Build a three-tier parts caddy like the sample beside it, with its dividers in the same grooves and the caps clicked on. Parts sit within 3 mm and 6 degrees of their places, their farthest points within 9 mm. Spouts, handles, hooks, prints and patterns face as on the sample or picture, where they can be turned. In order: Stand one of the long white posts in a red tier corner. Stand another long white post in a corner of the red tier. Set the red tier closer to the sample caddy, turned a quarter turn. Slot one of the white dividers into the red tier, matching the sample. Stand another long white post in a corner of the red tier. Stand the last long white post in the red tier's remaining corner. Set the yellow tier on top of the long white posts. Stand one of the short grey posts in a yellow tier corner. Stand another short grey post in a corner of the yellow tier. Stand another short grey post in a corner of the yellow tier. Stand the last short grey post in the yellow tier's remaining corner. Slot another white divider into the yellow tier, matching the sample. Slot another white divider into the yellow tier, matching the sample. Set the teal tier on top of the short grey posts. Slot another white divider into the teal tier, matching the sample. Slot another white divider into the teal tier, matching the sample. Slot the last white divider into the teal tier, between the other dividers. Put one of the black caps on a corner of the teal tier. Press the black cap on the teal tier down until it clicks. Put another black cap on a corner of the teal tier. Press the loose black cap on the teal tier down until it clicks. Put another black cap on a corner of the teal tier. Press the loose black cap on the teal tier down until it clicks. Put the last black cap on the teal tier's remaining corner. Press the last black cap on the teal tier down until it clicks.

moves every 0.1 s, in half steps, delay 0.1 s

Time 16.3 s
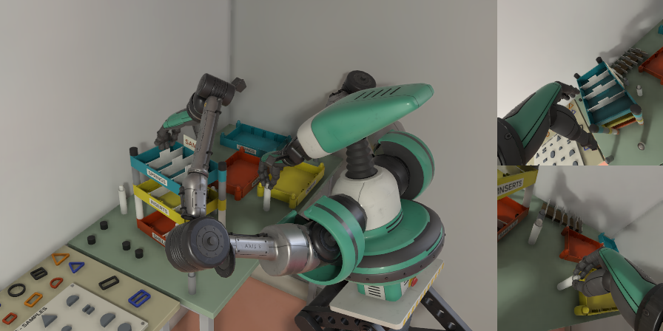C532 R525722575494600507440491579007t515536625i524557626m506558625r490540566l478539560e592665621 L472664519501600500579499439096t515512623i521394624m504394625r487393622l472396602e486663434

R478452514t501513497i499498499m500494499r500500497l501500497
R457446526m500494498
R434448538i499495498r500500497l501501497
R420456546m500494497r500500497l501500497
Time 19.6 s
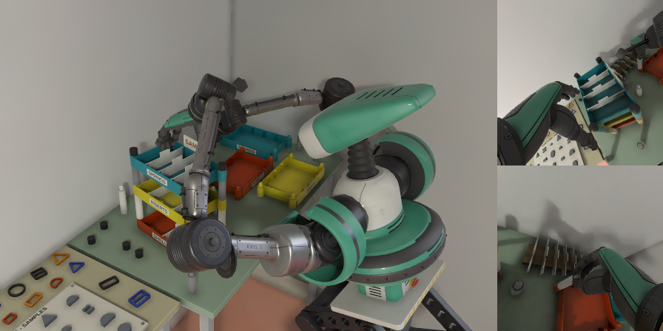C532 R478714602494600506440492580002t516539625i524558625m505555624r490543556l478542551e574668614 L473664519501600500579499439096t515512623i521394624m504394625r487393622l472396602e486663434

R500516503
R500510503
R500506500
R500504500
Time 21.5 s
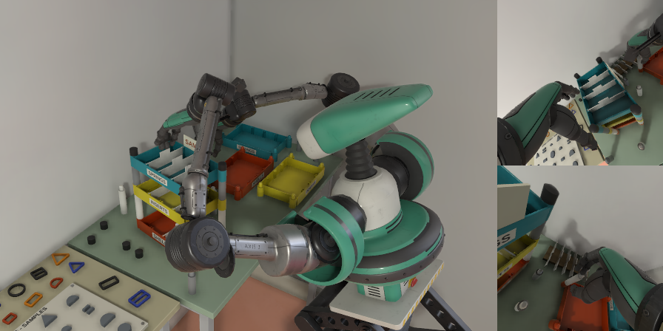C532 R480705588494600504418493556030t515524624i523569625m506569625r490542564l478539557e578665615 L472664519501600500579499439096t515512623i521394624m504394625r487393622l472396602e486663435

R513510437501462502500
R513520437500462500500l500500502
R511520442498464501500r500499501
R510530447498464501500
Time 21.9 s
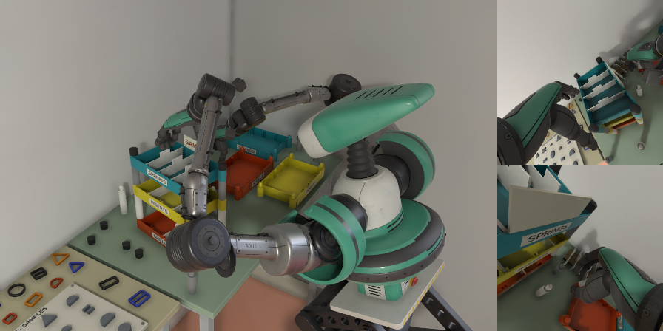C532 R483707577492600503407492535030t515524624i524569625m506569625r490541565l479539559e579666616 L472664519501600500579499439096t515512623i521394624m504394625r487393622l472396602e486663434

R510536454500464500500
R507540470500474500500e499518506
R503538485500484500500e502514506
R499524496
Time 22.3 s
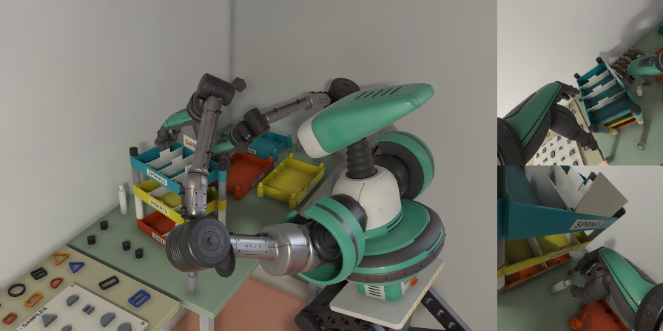C532 R484716569492600502401491514030t515524624i524569625m506569625r490540566l478539559e580671617 L472664519501600500579499439096t515512623i521394624m504394625r487393622l472396602e486663435

hold
R502500499
hold
R501504502t500503500i500497500m500497500
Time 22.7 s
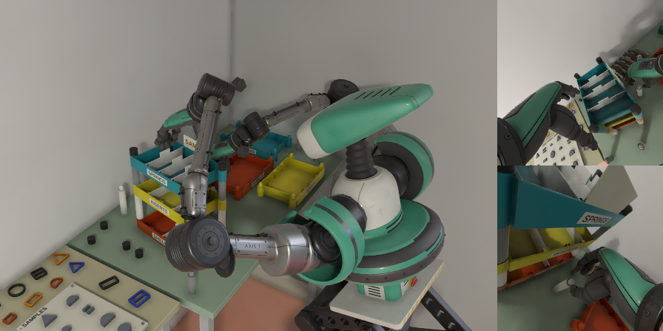C532 R484717568491600502401491513030t515524624i524569625m506569625r490540566l478539559e580671618 L472664519501600500579499439096t515512623i521394624m504394625r487393622l472396602e486663435

R502516499t500505500i500495500m500495500
R503528498498500501500i500495500m500495500
R502528496t500505500i500495500m500495500
R502520499t500504500i500495500m500495500
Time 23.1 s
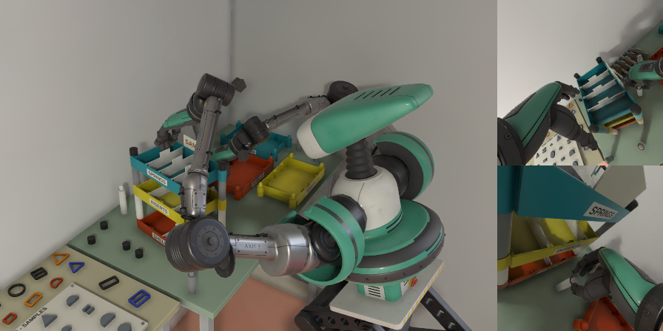C532 R484721568491600501401491514020t515529624i524564625m506564625r490540566l478539559e580673618 L472664519501600500579499439096t515512623i521394624m504394625r487393622l472396602e486663435

Rt500504500i500495500m500495500
Rt499504500i500495500m500495500
R500500500t499504500i500495500m500495500
Rt500504500i500494500m500495500
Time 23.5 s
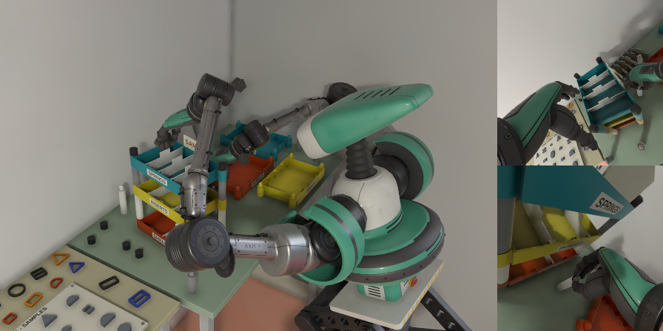C532 R484722568491600501401491514010t515533624i524558626m506558626r490540566l478539559e580674618 L472664519501600500579499439096t515512623i521394624m504394625r487393622l472396602e486663435

Rt500500499i500494500m500500499 L500500500
R500498500t500503499i500499499m500498498
R501482502500498500500t501508498i499498499m499496498r500500499l500500499
R502464509500494500500t501511497i499498498m499495498r500500497l501500497
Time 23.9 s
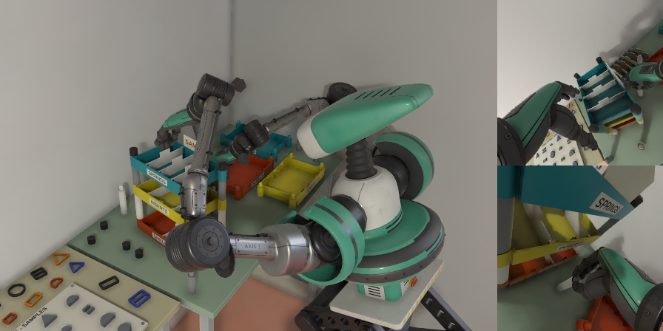C532 R484722568491600501401491513007t515533624i524554626m507556625r490540566l478539559e579674618 L472664519501600500579499439096t515512623i521394624m504394625r487393622l472396602e486663435

R508450534500488500500t501508498m500496499e535484513
R515448559500482500500t501508498i499496498r500500497l501501497
R523454586500476500500r500500497l501501497
R527466601500472500500t500507498
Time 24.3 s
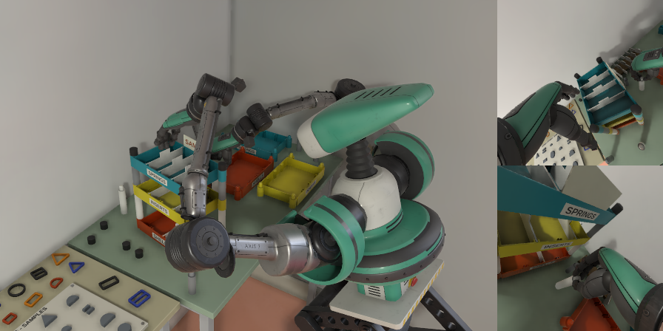C532 R486713576491600501400491504005t515536624i524555625m507556625r490540562l479539556e585672620 L472664519501600500579499439096t515512623i521394624m504394625r487393622l472396602e486663434

R527474611500470500500t500508498m499495498r500500497l500500498
R527476611500470500500t500509497i499495498l500500498
R528478609500470500500t500510496m499494497r500501497e545518513
R528478609500470500500t500511496l500501498e534514509
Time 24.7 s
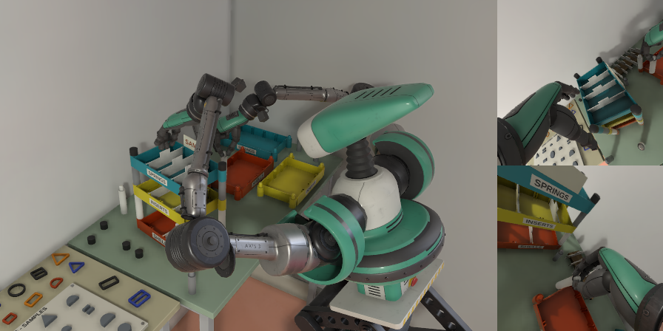C532 R493707601491600498402491481004t515536624i524554625m506555625r490540559l479540553e600677626 L472664519501600500579499439096t515512623i521394624m504394625r487393622l472396602e486663434

R529478611500470500500e522514506
R528480612500472500500r499501498e508514504
R527480611500472500500e496510501
R528482609502470499500r500501499l500501499e480504497
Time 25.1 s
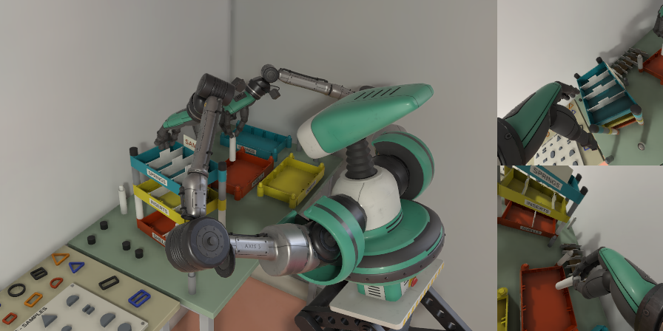C532 R498703621491600496407491465004t515536624i524554625m506555625r490541557l479541551e603680627 L472664519501600500579499439096t515512623i521394624m504394625r487393622l472396602e486663435

R528484609503470500500
R527492605503472500500r500502499
R522512591500476500500
R515526569500480500500
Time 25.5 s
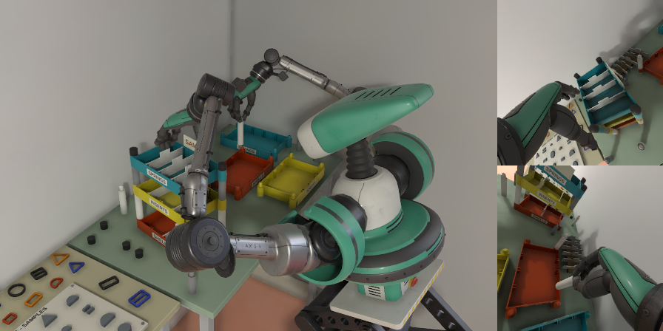C532 R504701644492600495417490445004t515536624i524554625m506555625r490543556l478542551e595680626 L472664519501600500579499439096t515512623i521394624m504394625r487393622l472396602e486663435

R509538541502486499500
R505534519
R504522505
hold
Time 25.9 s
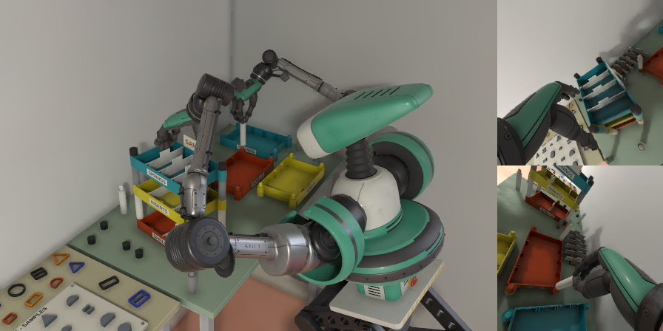C532 R505708650493600495421491440004t515536624i524554625m506555625r490543556l478542550e592682625 L472664519501600500579499439096t515512623i521394624m504394625r487393622l472396602e486663435

R500500500
hold
hold
R502504499508500504500
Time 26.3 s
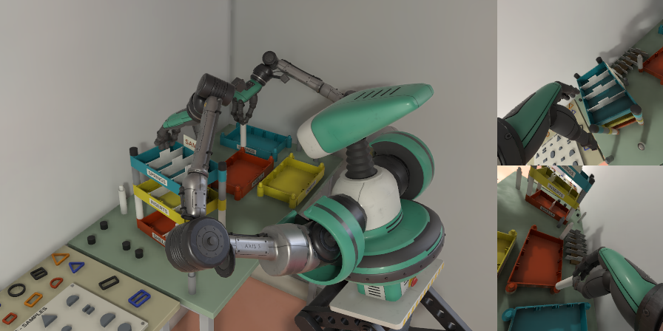C532 R505709650493600495420491440004t515536624i524554625m506555625r490543556l478542550e592683625 L472664519501600500579499439096t515512623i521394624m504394625r487393622l472396602e486663435

R502510499513500507500
R503516500
R503518500
R500522500501500502500e510504503
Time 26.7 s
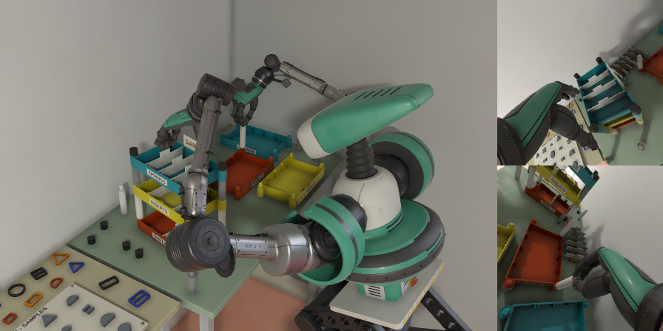C532 R505711650490599501421492440004t515536624i524554625m506555625r490543556l478542550e596685626 L472664519501600500579499439096t515512623i521394624m504394625r487393622l472396602e486663435

R500522500
R500524500
R501532502
R500534503t500510497m500494497
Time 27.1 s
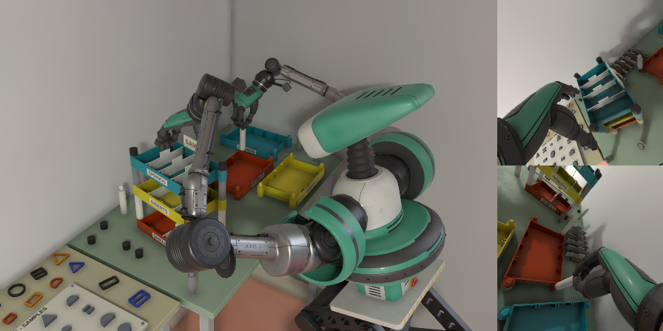C532 R505714650488599502421492439003t515536624i524554625m506555624r490543556l478542550e598686627 L472664519501600500579499439096t515512623i521394624m504394625r487393622l472396602e486663434

R500534503
R501532502t501511497m500495499
hold
R501522504
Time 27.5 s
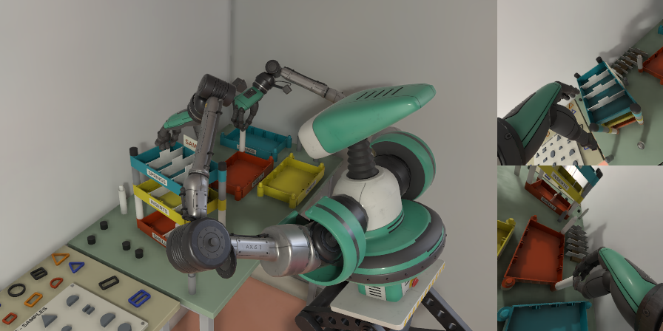C532 R505715650487599502421491440003t515536624i524554625m506554624r490543556l478542550e598686627 L472664519501600500579499439096t515512623i521394624m504394625r487393622l472396602e486663434

R501514504
R501506504
R500502503
hold
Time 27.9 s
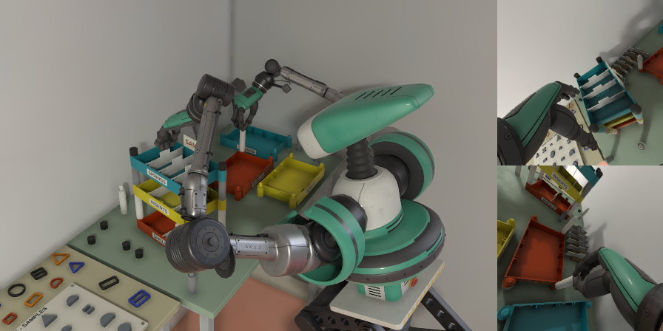C532 R505714650489599502421492439003t515536624i524554625m506555625r490543556l478542550e598686627 L472664519501600500579499439096t515512623i521394624m504394625r487393622l472396602e486663434

R500502500
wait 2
R500500500t500505499i499497500m500497499
R500498500t500500499i500500501m500499500
Rt500499500i500501500m500501500
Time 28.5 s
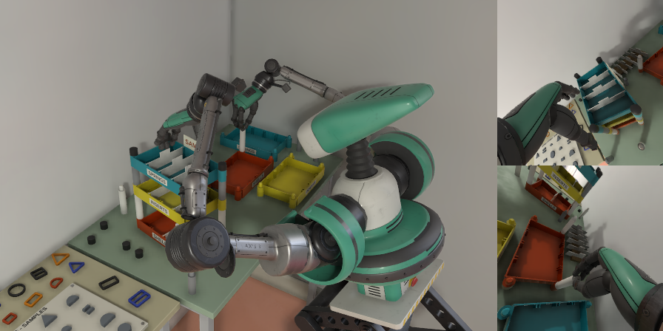C532 R505714650489599502421492440004t515536624i524555626m506555625r490543556l478542550e598686627 L472664519501600500579499439096t515512623i521394624m504394625r487393622l472396602e486663434

R500494500t500499500i500502499m500502500
R500480500t500498500i500503499m500503499
R499466498499502498500t500498500i500503500m500503500
R494462489499512496500t500492500i500510500m500509500r500498504l500499503
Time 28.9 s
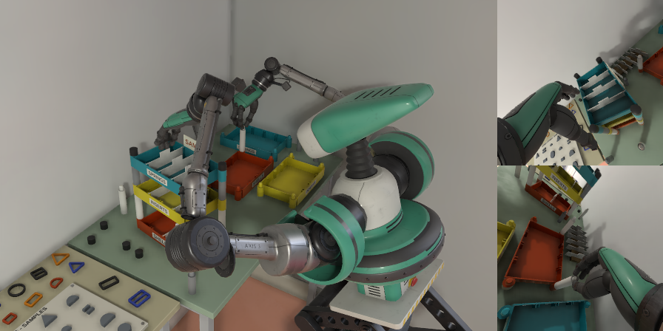C532 R505712650489599501421492440009t515534624i524557625m506558625r490543556l478542550e597685627 L472664520501600500579499439096t515512623i521394624m504394625r487393622l472396602e486663434

R485470481500524490500t500491500i500511500m500511500
R479484473499532486500i500509500r500498507l501498506e499476498
R475496467498534484500r500500504l500499503
R473508465498536484500r500500504
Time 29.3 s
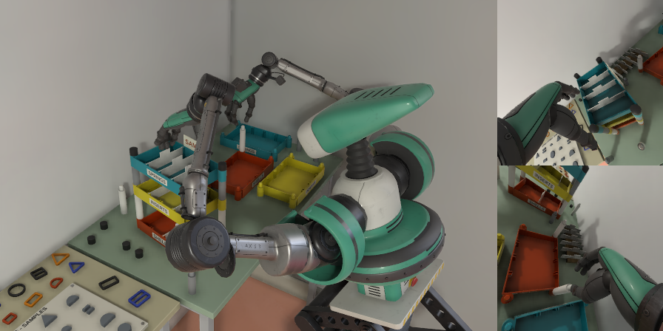C532 R502707646497600501411498454029t515525624i524568625m506569625r490541561l478540555e596681626 L472664519501600500579499439096t515512623i521394624m504394625r487393622l472396602e486663434

R473512465501536484500m501501500r500500502l500500502
R475514467501536484500r500500502
R475514467499536486500r500500502
R477518470499536486500l501500502
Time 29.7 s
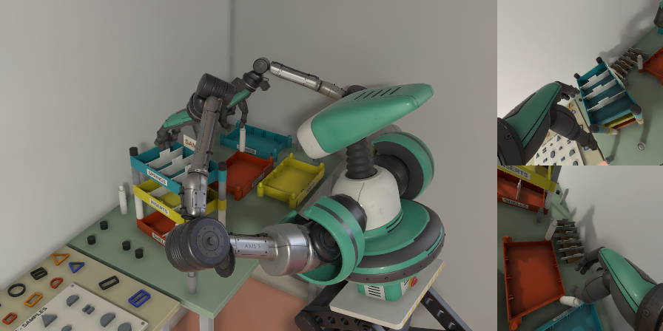C532 R497709639508600500403508478030t515524624i524569625m507570625r490541564l478540558e594679625 L472664519501600500579499439096t515512623i521394624m504394625r487393622l472396602e486663435

R475522471499536486500r500499501
R477526473498536484500
R479528473498534484500e470488487
R482530476501534484500e472486486
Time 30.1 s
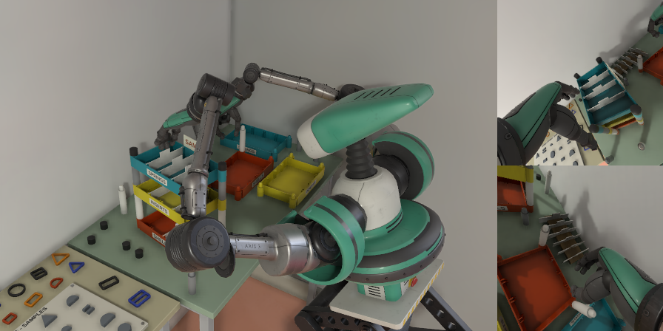C532 R493714633519598495402519502030t515524624i524569625m507570625r490540566l479539559e589677623 L472664519501600500579499439096t515512623i521394624m504394625r487393622l472396602e486663435

R483532481501536484500
R485536484501536484500
R489540486498536484500
R491542492498536484500
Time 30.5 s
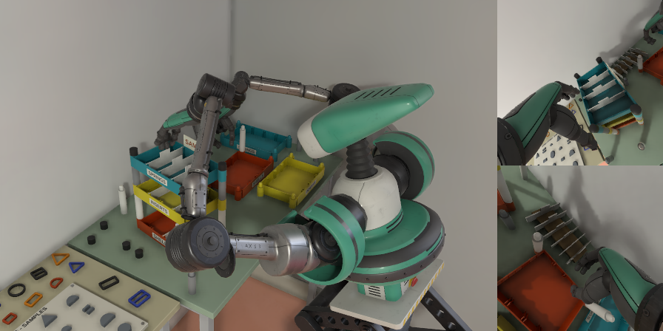C532 R490722629529595488409531529030t515524624i524569625m507570625r490540566l479539559e581676620 L472664519501600500579499439096t515512623i521394624m504394625r487393622l472396602e486663434

R494542495499534486500
R498540497502526489500
R498534497501516494500
R500520500
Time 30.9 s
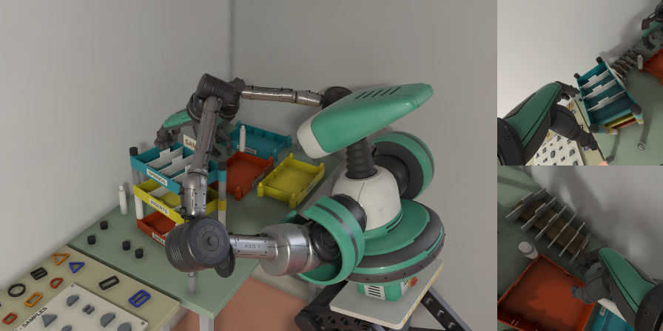C532 R489729628533593482419538544030t515524624i524569625m507570625r490540566l479539559e577677618 L472664519501600500579499439096t515512623i521394624m504394625r487393622l472396602e486663434

R500510500499502498500
hold
hold
R502514499t500502500i500498500m500498500
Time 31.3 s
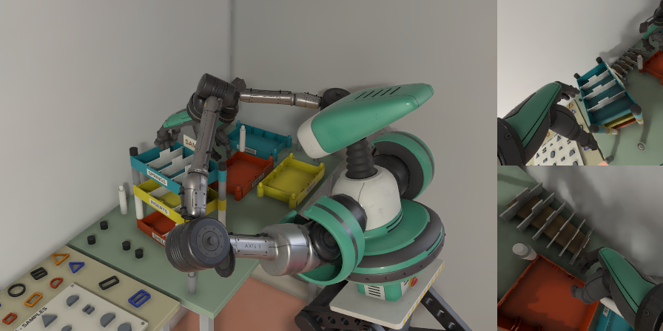C532 R489731628534592481420539546030t515524624i524569625m507570625r490540566l479539559e576678618 L472664519501600500579499439096t515512623i521394624m504394625r487393622l472396602e486663434

R502530499t500504500i500496500m500496500
R502538499t500504500i500496500m500496500e500510503
R502534499t500504500i500496500m500496500e501506502
R502528499t500504500i500496500m500496500
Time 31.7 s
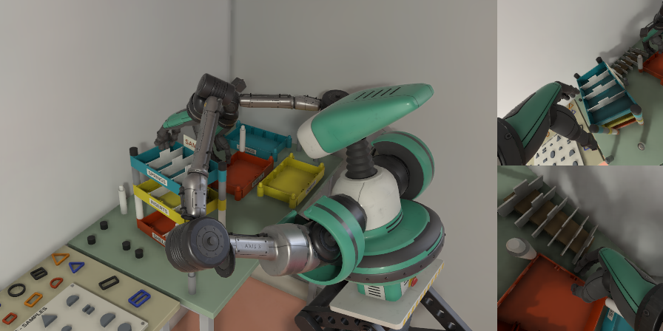C532 R489738628534592481420539546022t515528624i524565625m507565625r490540566l479539559e577680618 L472664520501600500579499439096t515512623i521394624m504394625r487393622l472396602e486663435

R502524499i500496500m500496500
R500516500t500503500i500495500m500495500
Rt500503500i500495500m500495500
Rt500504500i500495500m500495500
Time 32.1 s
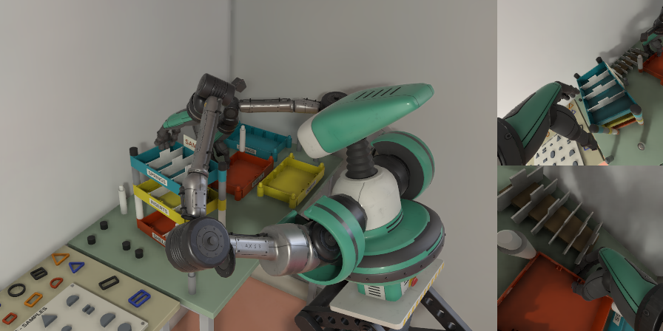C532 R489741628534592481420539546014t515532624i524560625m507561625r490540566l479539559e577682618 L472664519501600500579499439096t515512623i521394624m504394625r487393622l472396602e486663434

Rt500504500i500495500m500495500
Rt499500500i499499500m499500500
Rt500506498i499497498m499498498
Rt501513495i498494497m499495497r500500497l500500497
R502496499t502518494i498492497m500493497
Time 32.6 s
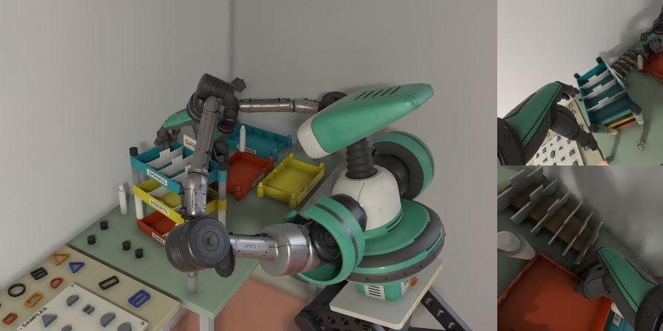C532 R489741627534592481420539546009t515533624i524557625m506558625r490540566l479539559e577682618 L472664519501600500579499439096t515512623i521394624m504394625r487393622l472396602e486663434

R500484500t502516495i498492497m500493497r500500497
R500470500r500500497l501501498
R500458500500498500500i499491497l501501498
R502448496499494498500r500500497l501501498
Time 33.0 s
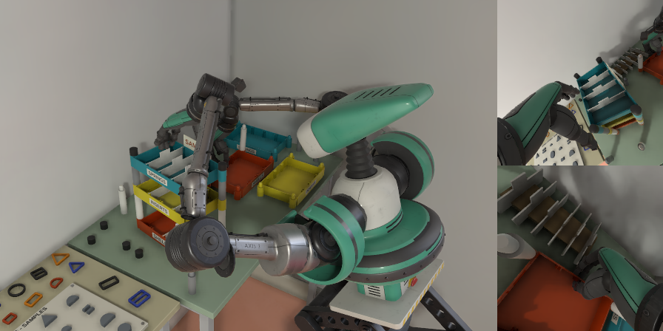C532 R489739628533592481420538546008t515534624i523557625m506558625r490540562l479540556e577681618 L472664520501600500579499439096t515512623i521394624m504394625r487393622l472396602e486663434

R503440488499482498500r500500497l500500498
R503434478499470498500
R506440462500462497500i498492497r500501497l500500498
R510450447500460497500e505474496
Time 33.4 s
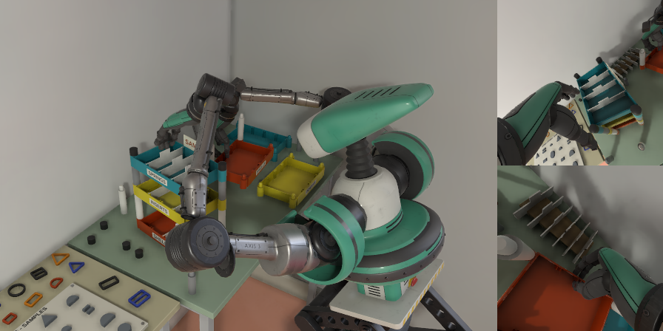C532 R489728626535592485415538536008t515534624i524557625m506558625r490540559l479540553e577677618 L472664520501600500579499439096t515512623i521394624m504394625r487393622l472396602e486663434

R513466435500460497500
R515478431500460497500r499501499l500501499
R517488429499460498500
R515494428499460498500
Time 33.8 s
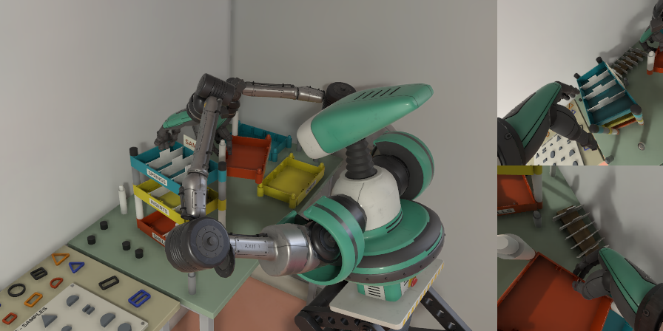C532 R492720612539592498408539508008t515534624i524557625m506558625r490541557l479541552e579673618 L472664519501600500579499439096t515512623i521394624m504394625r487393622l472396602e486663435

R517500427499462498500r500502499
R516502425500462497500
R515502428500460497500e494494495
R515502428499460496500
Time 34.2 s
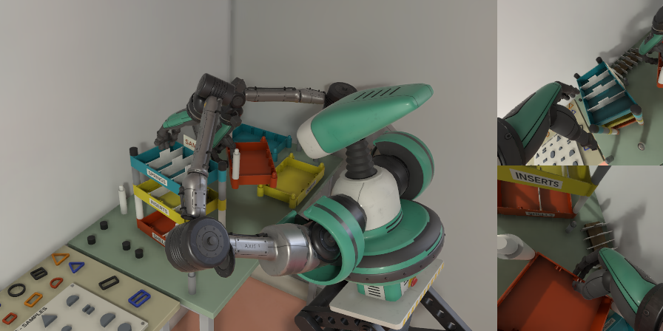C532 R495721598539592509410540483008t515534624i524557625m506558625r490543556l478542551e579673618 L472664520501600500579499439096t515512623i521394624m504394625r487393622l472396602e486663435

R517500427499462496500
R517500427499462498500
R517500427499460498500
R517502427500460497500
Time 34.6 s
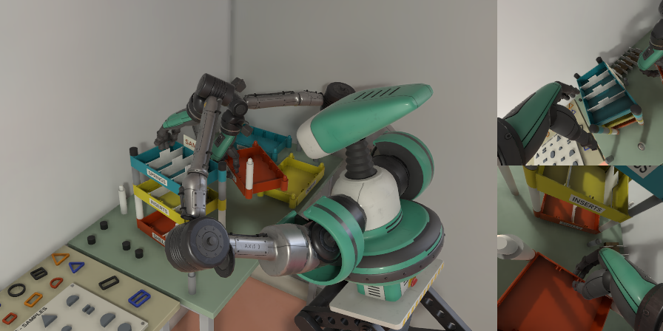C532 R498721586537591519417541462008t515534624i524557625m506558625r490543556l478542551e577673617 L472664519501600500579499439096t515512623i521394624m504394625r487393622l472396602e486663435

R517502427500460497500
R517504427500462497500e482496486
R517508429500462497500
R518516431502462499500
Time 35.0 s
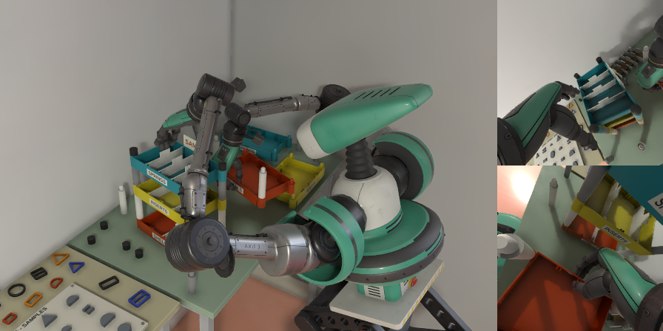C532 R501722571531591528432542440008t515534624i524557625m506558625r490543556l478542551e573674615 L472664520501600500579499439096t515512623i521394624m504394625r487393622l472396602e486663435

R517528437499460498500
R514538446499462498500
R509542466500474497500
R505538484502486499500
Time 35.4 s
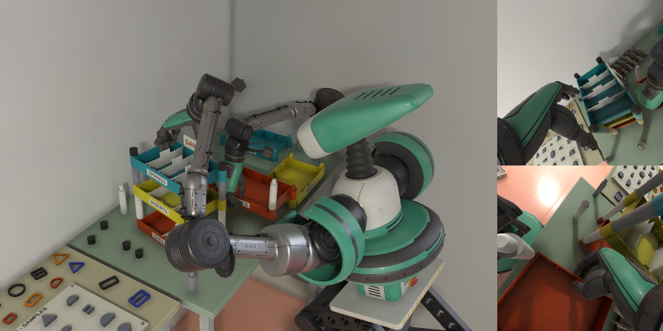C532 R504728559522591536451542424008t515534624i524557625m506558625r490543556l478542551e568677612 L472664519501600500579499439096t515512623i521394624m504394625r487393622l472396602e486663435

R502522496
hold
hold
hold
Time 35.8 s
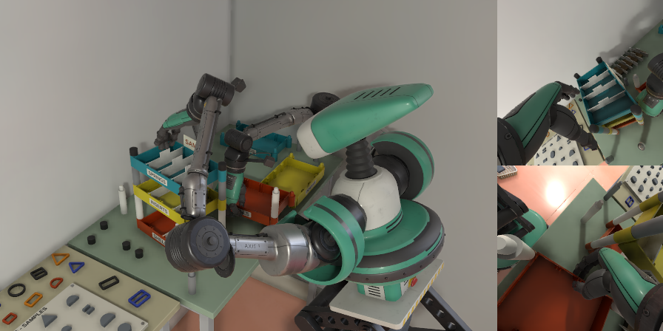C532 R504733557520591537456543421008t515534624i524557625m506558625r490543556l478542551e567679611 L472664520501600500579499439096t515512623i521394624m504394625r487393622l472396602e486663435

R499504498e499496498
R499514498501502502500e500498500
R500522500e501504502
R500524500e502508503
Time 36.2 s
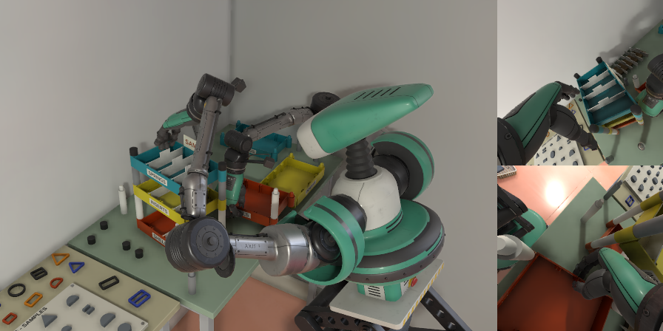C532 R504735556520591537455542421008t515534624i524557625m506558625r490543556l478542551e567680611 L472664519501600500579499439096t515512623i521394624m504394625r487393622l472396602e486663435

R500520500
R502512499
R502508499
R500508500
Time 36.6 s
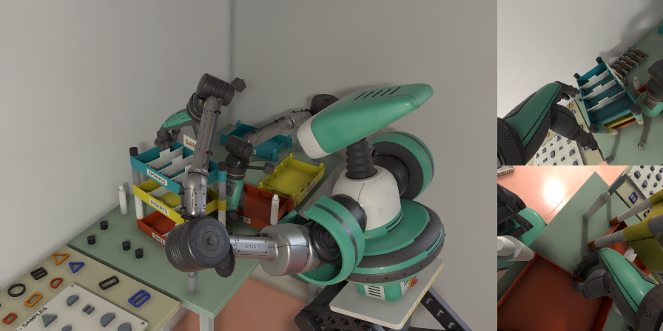C532 R504739557520591537455542421008t515534624i524557625m506558625r490543556l478542551e567681611 L472664520501600500579499439096t515512623i521394624m504394625r487393622l472396602e486663435

R500508500
R500508500
hold
hold
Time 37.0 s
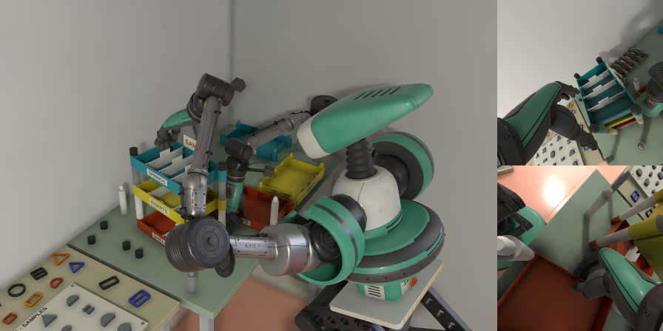C532 R504741557520591537455542421008t515534624i524557625m506558625r490543556l478542551e567682611 L472664519501600500579499439096t515512623i521394624m504394625r487393622l472396602e486663435

R502498499
hold
hold
hold
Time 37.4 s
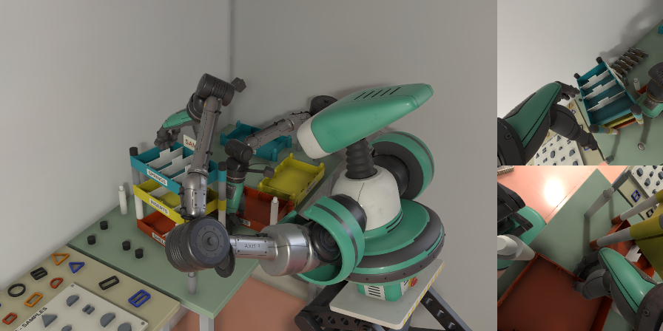C532 R504741557520591537455542421008t515534624i524557625m506558625r490543556l478542551e567682611 L472664519501600500579499439096t515512623i521394624m504394625r487393622l472396602e486663435

R500498500500500500500t501508498i499496499m500496499
R500496500t500499500i500499500m500499500
Ri500501500m500501500
R500496500t500499500i500502500m500502500
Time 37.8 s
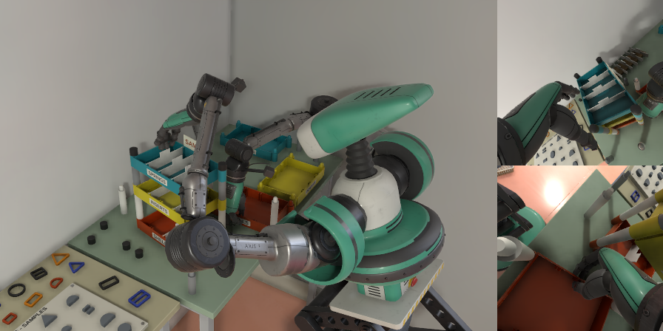C532 R504741557520591537455542421010t515533624i524557626m507558625r490543556l478542551e567682612 L472664519501600500579499439096t515512623i521394624m504394625r487393622l472396602e486663435

R500496500t500499500i500502500m500503500
R502494499t500498500i500503500m500503500
R502486499t500495500i500506500m500505500r500498504l500499501
R500472500t500497500l500498505
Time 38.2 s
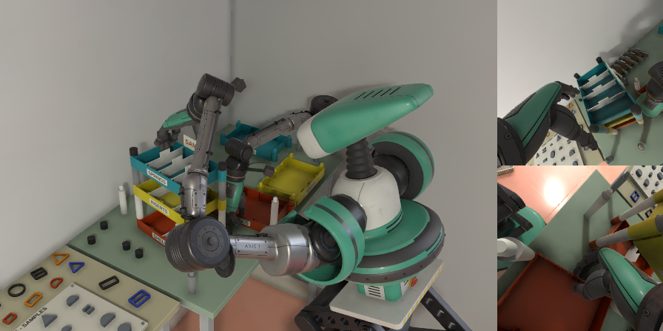C532 R504740556520591537455542421017t515530624i524562626m507562625r490543557l478541551e567681611 L472664519501600500579499439096t515512623i521394624m504394625r487393622l472396602e486663435

R498452501m500503500r500498507l500499504
R500436503500500503500l500499503
R495420514497498510500r500500504l500500502e519466508
R489412528497498515500r500500502e527464512
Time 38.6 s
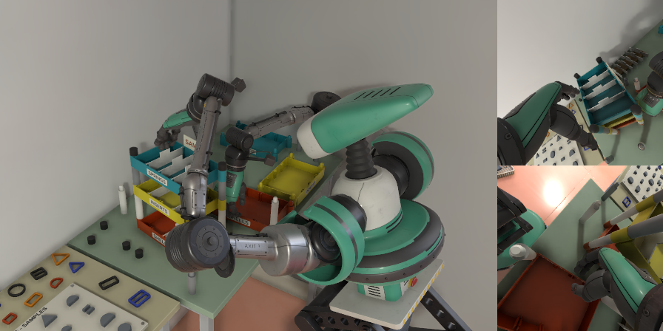C532 R504730557518591537454541421022t515528624i524565626m507565625r490541563l478540556e568679611 L472664519501600500579499439096t515512623i521394624m504394625r487393622l472396602e486663435

R480412546495498516500r500500502l501500502e528472514
R471420560495498516500e529482515
R463436574495496516500l500500502
R456446584495496519500r500500501l500500502
